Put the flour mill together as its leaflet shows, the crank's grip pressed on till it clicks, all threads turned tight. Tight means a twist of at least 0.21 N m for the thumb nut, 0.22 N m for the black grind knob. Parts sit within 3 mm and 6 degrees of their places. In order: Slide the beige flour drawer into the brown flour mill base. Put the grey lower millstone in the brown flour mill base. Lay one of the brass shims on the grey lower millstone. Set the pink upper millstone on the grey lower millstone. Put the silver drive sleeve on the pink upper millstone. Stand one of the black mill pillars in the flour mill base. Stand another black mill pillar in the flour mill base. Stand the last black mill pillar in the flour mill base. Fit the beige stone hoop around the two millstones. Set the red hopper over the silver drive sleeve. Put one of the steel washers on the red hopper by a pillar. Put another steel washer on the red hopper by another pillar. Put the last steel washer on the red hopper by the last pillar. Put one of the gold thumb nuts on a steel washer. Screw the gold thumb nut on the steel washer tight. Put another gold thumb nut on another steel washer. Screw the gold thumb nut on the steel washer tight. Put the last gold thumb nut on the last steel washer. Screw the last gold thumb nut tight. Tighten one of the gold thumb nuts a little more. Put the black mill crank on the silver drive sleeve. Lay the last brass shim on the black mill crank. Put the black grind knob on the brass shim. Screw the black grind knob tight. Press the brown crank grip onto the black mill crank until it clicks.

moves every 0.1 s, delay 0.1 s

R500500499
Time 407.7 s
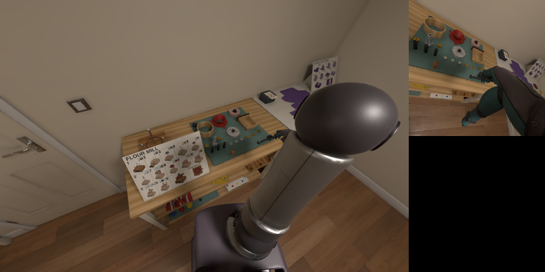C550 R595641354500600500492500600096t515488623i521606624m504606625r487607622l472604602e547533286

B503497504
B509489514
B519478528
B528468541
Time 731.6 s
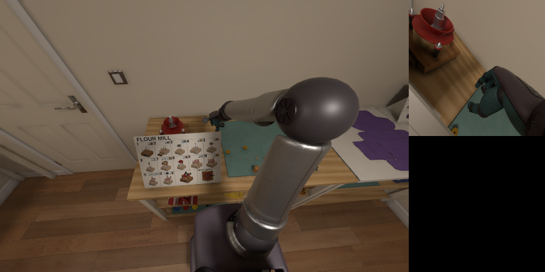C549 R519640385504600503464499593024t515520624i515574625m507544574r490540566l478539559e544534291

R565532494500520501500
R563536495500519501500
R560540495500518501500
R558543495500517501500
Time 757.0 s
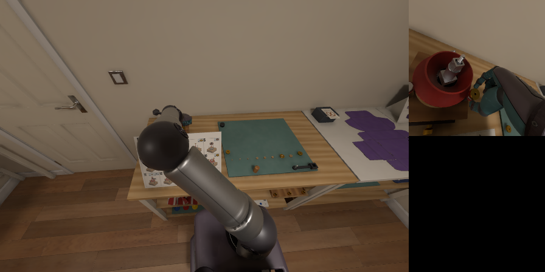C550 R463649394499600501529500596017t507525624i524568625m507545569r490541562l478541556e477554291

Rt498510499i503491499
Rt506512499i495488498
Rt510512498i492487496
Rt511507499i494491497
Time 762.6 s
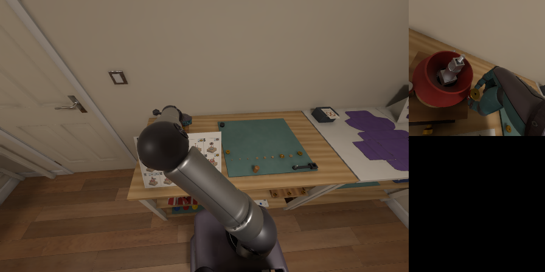C550 R463649394499600501529500596017t517525624i515568625m507545569r490541562l478541556e477555291

Rt483507500i516494500
Rt487509500i513492500
Rt495510500i504491499
Rt504512499i496489498
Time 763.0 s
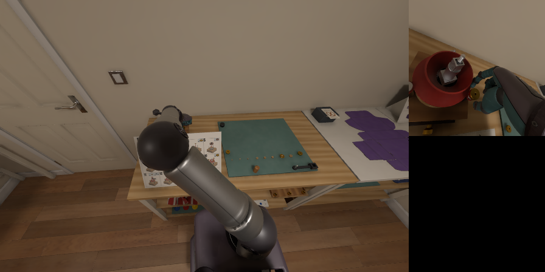C550 R463649394499600501529500596011t500528624i531564626m507545569r490541562l478541556e477555291

Rt510513498i493487496
Rt511508499i494490497
Rt511507499i494491497
Rt511507499
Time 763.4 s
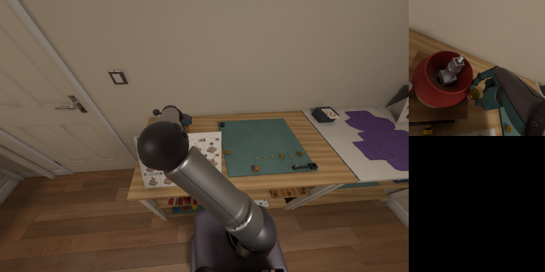C550 R463649394500600501529500596003t501534624i530559625m507545569r490541562l478541556e477555291

Rt511507498i493492496
Rt513508497i493491496
Rt513509497i492491496
Rt513511496i493490496
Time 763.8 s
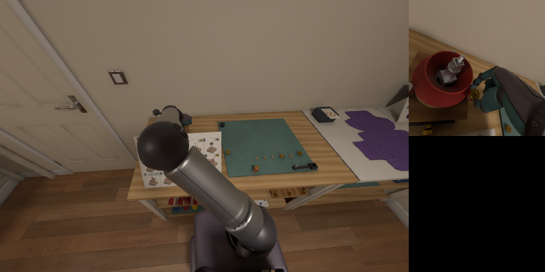C550 R463649394499600501529500596008t505531624i525562625m507545569r490541562l478541556e477555291

Rt512512496i495489496
Ri497488496
Rt505500500i498501500
Rt503497500i499504500
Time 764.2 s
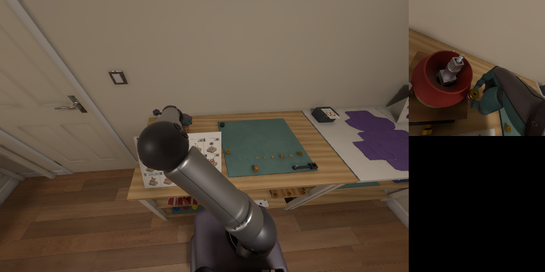C550 R463649394500600501529500596012t515527624i516564625m507545569r490541562l478541556e477555291

Rt501496500i499505500
Rt497497500i502503500
Rt489500500i509500500
Rt484505500i515495500
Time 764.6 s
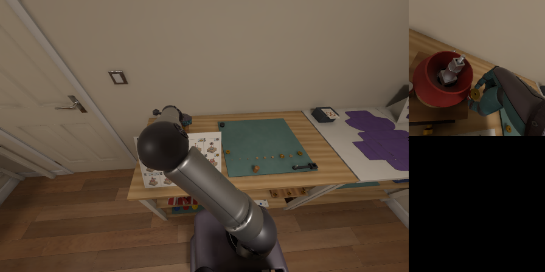C550 R463649394499600501529500596018t516524624i515569625m507545569r490541562l478541556e477555291

Rt484508500i515492500
Rt492509499i508491499
Rt502511499i500490498
Rt509513499i494488497
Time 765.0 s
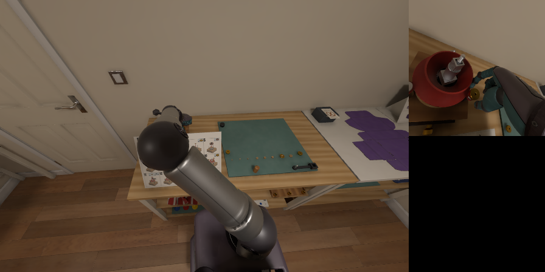C550 R463649394499600501529500596009t498530624i532562625m507545569r490541562l478541556e477555291

Rt510512499i493488497
Rt510507500i494492498
Rt511506499i494492497
Rt512506498i493492496
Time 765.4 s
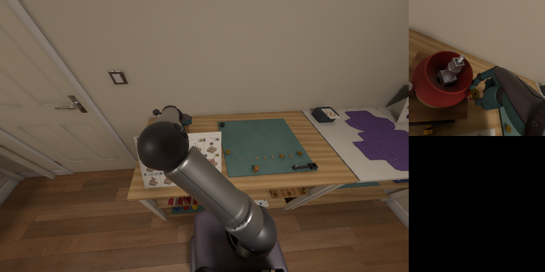C550 R463649394499600501529500596002t501535624i529558625m507545569r490541562l478541556e477554291

Rt512507497i493492496
Rt513509497i493491496
Rt512510497i493491496
Rt512512496i494490496
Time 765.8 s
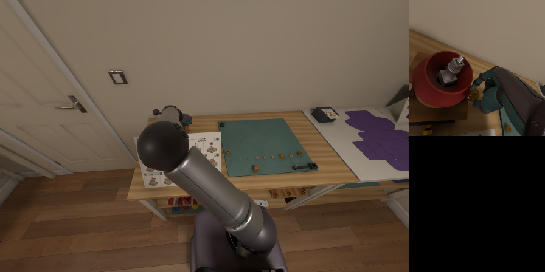C550 R463649394499600501529500596009t507530624i524562625m507545569r490541562l478541556e477555291

Rt510513496
Ri498488497
Rt503498500i498503500
Rt502495500i498505500
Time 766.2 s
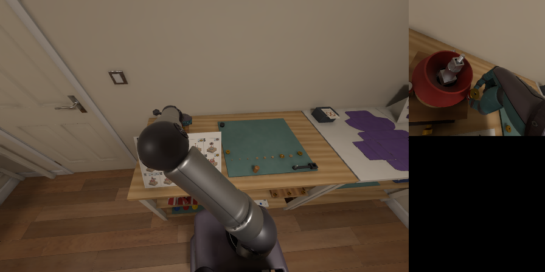C550 R463649394500600501529500596012t515528624i516564625m507545569r490541562l478541556e477555291

Rt499495500i500505500
Rt492498500i506502500
Rt485503500i513497500
Rt483507500i516493500
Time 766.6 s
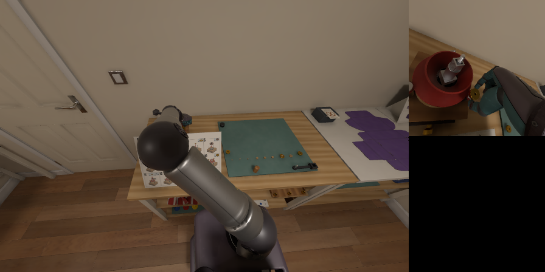C550 R463649394499600501529500596019t515523624i516569625m507545569r490541562l478541556e477555291

Rt489509500i512492500
Rt498510499i503491499
Rt506512499i495488498
Rt510512498i492487496
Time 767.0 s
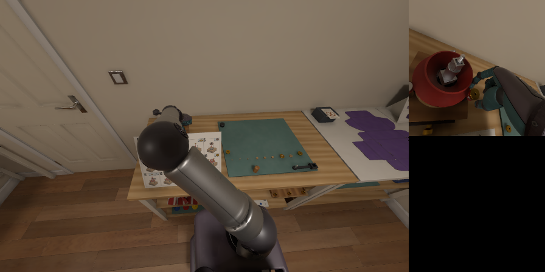C550 R463649394500600501529500596006t499532624i532561625m507545569r490541562l478541556e477555291

Rt511507499i494491497
hold
Rt512507499i494492496
Rt512508498i493491496
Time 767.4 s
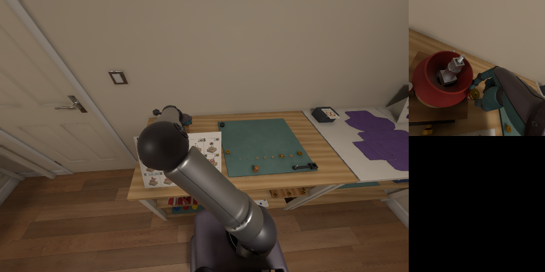C550 R463649394500600501529500596004t502533624i529559625m507545569r490541562l478541556e477555291

Rt512509497i492491496
Rt512510497i492490496
Rt512511496
Ri495488496
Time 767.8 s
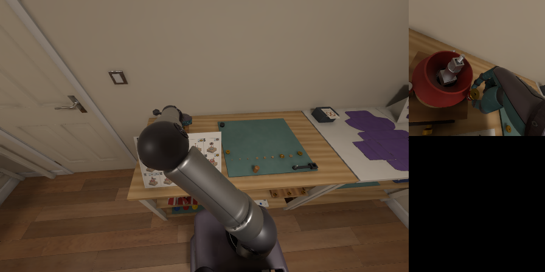C550 R463649394500600501529500596010t509529624i522563626m507545569r490541562l478541556e477555291

Rt509513496i498488496
Rt503499500i497502500
Rt502496500i499505500
Rt500495500i499505500
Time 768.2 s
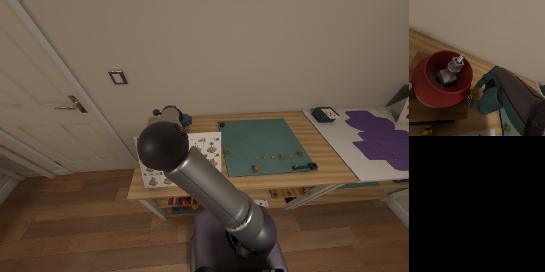C550 R463649394500600501529500596012t516527624i515565625m507545569r490541562l478541556e477555291

R501500499t496497500i504503500
Rt488501500i511499500
Rt484506500i516494500
Rt485508499i514492499
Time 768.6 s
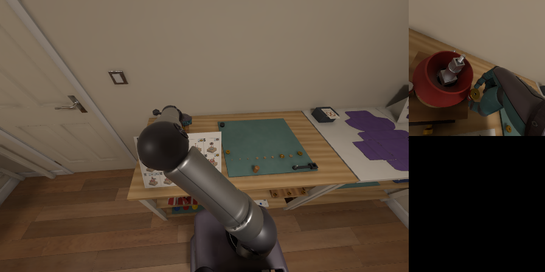C550 R463649394499600501529500596019t512523624i519569626m507545569r490541562l478541556e477555291

Rt493509499i506491499
Rt503511499i498490498
Rt509513499i493488497
Rt511508500
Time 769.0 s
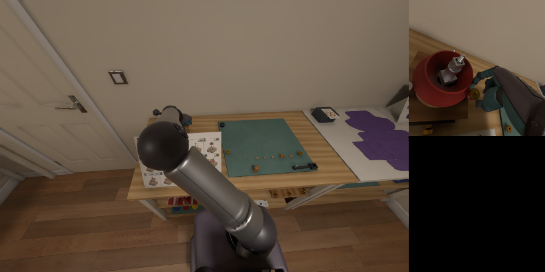C550 R463649394499600501529500596004t499533624i531559625m507545569r490541562l478541556e477555291

Rt511507499i494491497
Ri494491497
R501499499t511507498i493492496
Rt512508498i492491496
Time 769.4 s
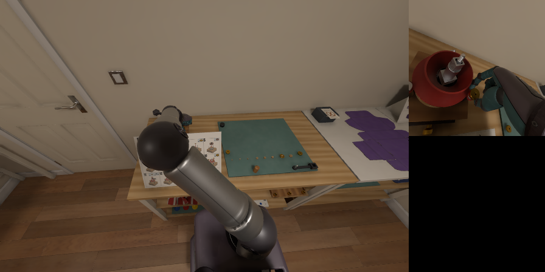C550 R463649394500600501529500596004t503533624i529559625m507545569r490541562l478541556e477555291

Rt513509497i492491496
Rt513510496i493490496
Rt512512496i494489496
Rt511513496
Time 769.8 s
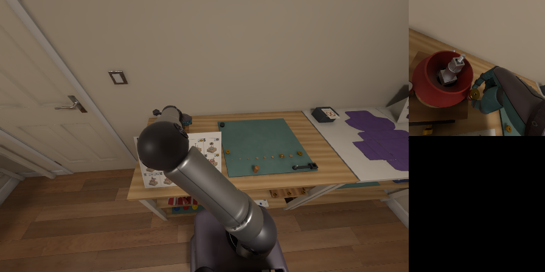C550 R463649394500600501529500596011t509528624i520564625m507545569r490541562l478541556e477555291

Rt505500500i498500500
Rt502497500i499503500
Rt501496500i499505500
Rt499497500i502503500
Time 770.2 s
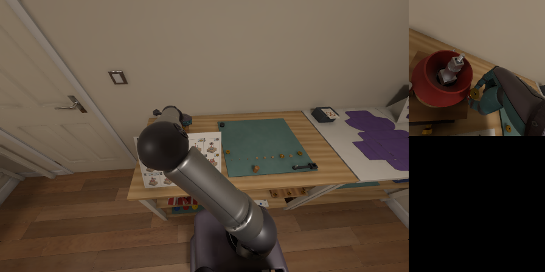C550 R463649394500600501529500596015t516526624i515567625m507545569r490541562l478541556e476555291

Rt492499500i508501500
Rt485503500i514496500
Rt483507500i515493500
Rt490509500i510492500
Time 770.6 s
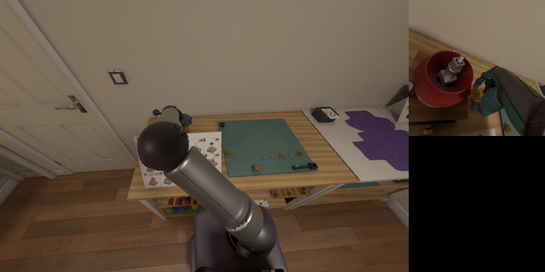C550 R463649394499600501529500596018t509524624i522568625m507545569r490541562l478541556e477555291

Rt499511499i501490498
Rt508513499i495488497
Rt510512498i492487496
Rt510507500i494491498
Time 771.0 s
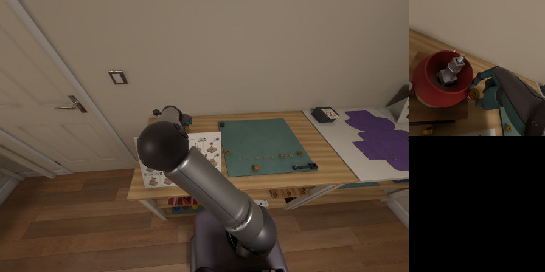C550 R463649394499600501529500596002t501535624i530558625m507545569r490541562l478541556e477555291

Rt510506499i494492497
Rt511506499i494492497
Rt512507498i493492496
Rt513508497i493491496
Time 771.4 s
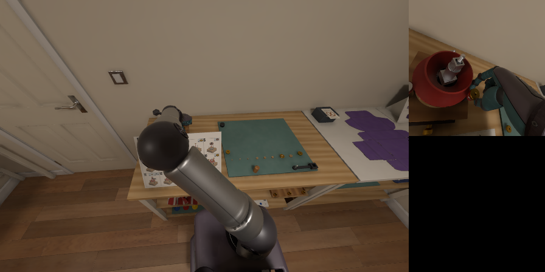C550 R463649394499600501529500596005t503533624i527560625m507545569r490541562l478541556e477555291

Rt513510497i493491496
Rt512511496i494489496
Rt510512496i495488496
Ri498488496
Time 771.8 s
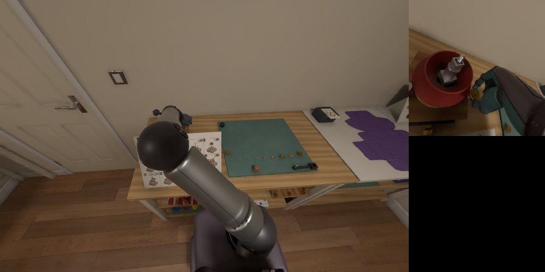C550 R463649394500600501529500596011t512528625i519564626m507545569r490541562l478541556e477555291

Rt503499500i498502500
Rt502496500i499505500
Rt500496500i500505500
Rt494497500i505503500
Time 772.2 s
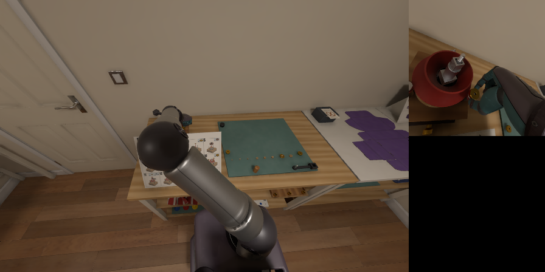C550 R463649394500600501529500596015t516526624i515567625m507545569r490541562l478541556e476555291

Rt487501500i512498500
Rt483506500i516494500
Rt487509499i513492499
Rt495510499i504491499
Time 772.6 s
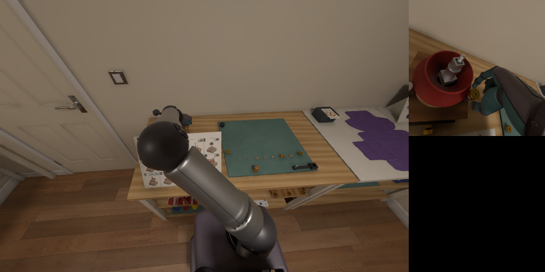C550 R463649394499600501529500596016t505525625i526567626m507545569r490541562l478541556e477555291

Rt505512499i497489498
Rt510512499i493487497
Rt511507500i494490498
Ri494491497
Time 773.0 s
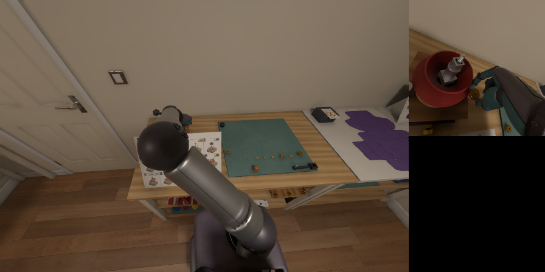C550 R463649394500600501529500596002t501535624i530558625m507545569r490541562l478541556e477555291

Rt511507499i493492497
Rt512508498i493492496
Rt512508497i492491496
Rt513509496i493490495
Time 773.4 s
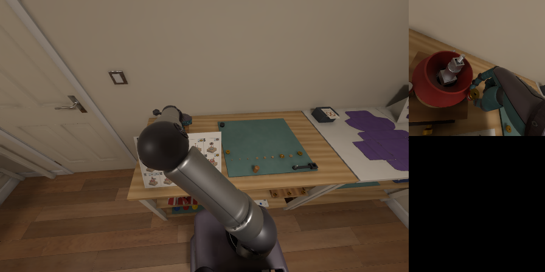C550 R463649394499600501529500596006t504532625i527561626m507545569r490541562l478541556e477555291

Rt512511496i493489496
Rt511512496i495489496
hold
Rt503499500i497501500
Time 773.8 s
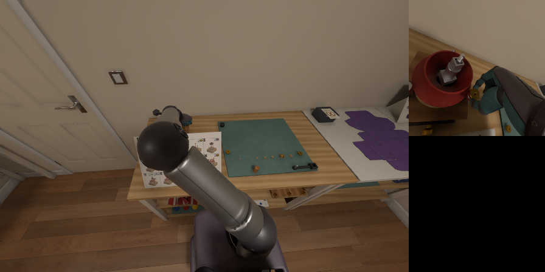C550 R463649394500600501529500596012t513528624i518564625m507545569r490541562l478541556e476555291

Rt502496500i498504500
Rt501495500i499505500
Rt497497500i503503500
Rt490500500i510500500
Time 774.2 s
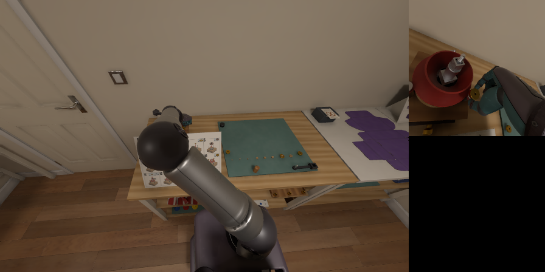C550 R463649394499600501529500596017t517525624i515568625m507545569r490541562l478541556e476555291

Rt484505500i515495500
Rt484508500i514492500
Rt491509499i507492499
Rt501511499i499490498
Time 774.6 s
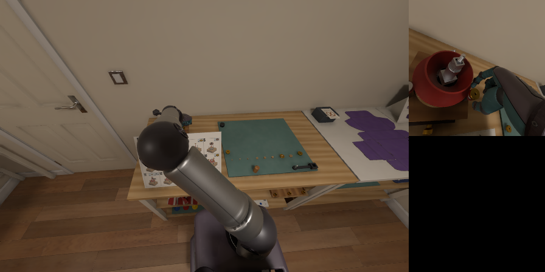C550 R463649394499600501529500596013t502527624i529565626m507545569r490541562l478541556e477555291

Rt509513499i494488497
Rt510512499i493488497
Rt511507499i494491497
Rt511507499
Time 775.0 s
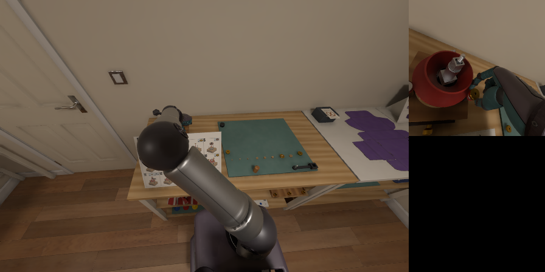C550 R463649394499600501529500596002t501534624i530559625m507545569r490541562l478541556e477555291

Rt512507498i494492496
Rt512507498i493492496
Rt513508497i492491496
Rt513510497i492490496
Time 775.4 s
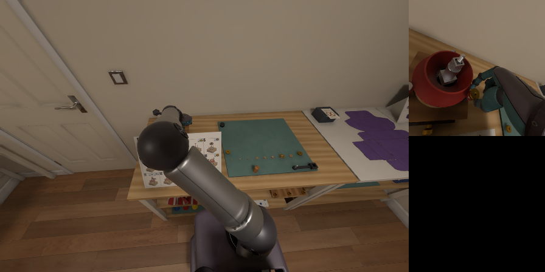C550 R463649394499600501529500596007t504532624i526561625m507545569r490541562l478541556e477555291

Rt513511496i494489496
Rt511513496i496488496
hold
R500499499t503498500i498502500
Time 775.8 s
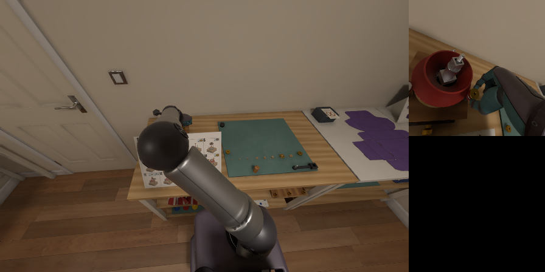C550 R463649394500600501529500596012t514528624i516564625m507545569r490541562l478541556e476555291

Rt502495500i499505500
Rt500496500i501505500
Rt493498500i507502500
Rt486503500i513497500
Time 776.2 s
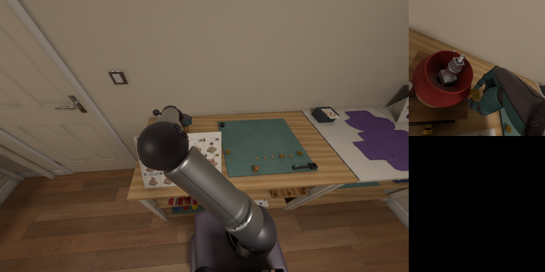C550 R463649394499600501529500596018t517524624i515569625m507545569r490541562l478541556e476555291

Rt483507500i515493500
Rt488509500i511492500
Rt497510499i503491499
Rt506512499i495488498
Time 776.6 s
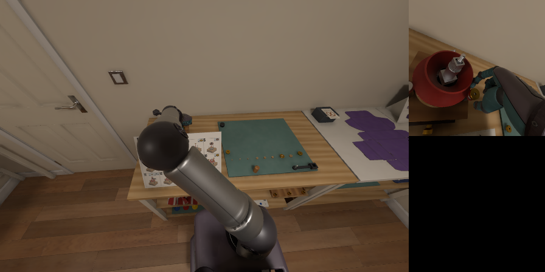C550 R463649394499600501529500596011t499529624i531564625m507545569r490541562l478541556e477555291

Rt510513498i492487496
Rt511507499i494491497
hold
Rt511506499i494492497
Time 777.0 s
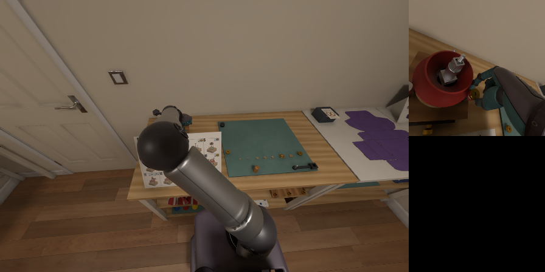C550 R463649394499600501529500596003t502534624i529559625m507545569r490541562l478541556e477555291

Rt511507498i493492496
Rt512508498i492491496
Rt513509497i493490496
Rt512511496i494489496
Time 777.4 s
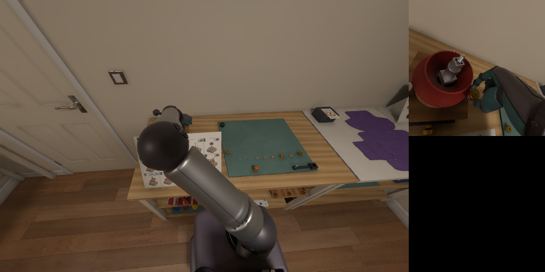C550 R463649394499600501529500596008t506531624i524562626m507545569r490541562l478541556e477555291

Rt511512496i495489496
Rt509513496i498488496
Rt504499500i498501500
Rt502496500i499504500
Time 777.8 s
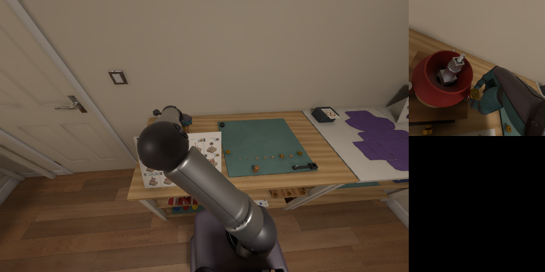C550 R463649394500600501529500596012t515528624i515564625m507545569r490541562l478541556e477555291

Rt500496500i499505500
Rt495497500i504503500
Rt488501500i511500500
Rt484505500i516495500
